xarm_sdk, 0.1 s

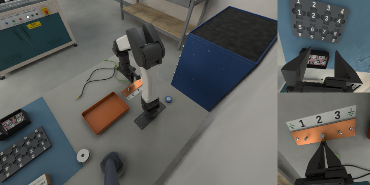R 287 -365 27, -6 -1 -100, 1 100 -1, 6. L 399 297 105, -6 2 -100, 2 100 2, 75. Camera -108 -49 635, 41 -39 -82, -69 -73 0
right.set_servo_cartesian([287.3, -365.0, 27.3, -179.3, -3.5, 179.5])
right.set_gripper_position(69)
left.set_servo_cartesian([399.1, 297.4, 105.1, 178.9, -3.4, 179.0])
left.set_gripper_position(850)

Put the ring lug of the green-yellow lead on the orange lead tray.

right.set_servo_cartesian([289.2, -363.6, 41.8, -180.1, -3.2, 179.2])
right.set_gripper_position(0)
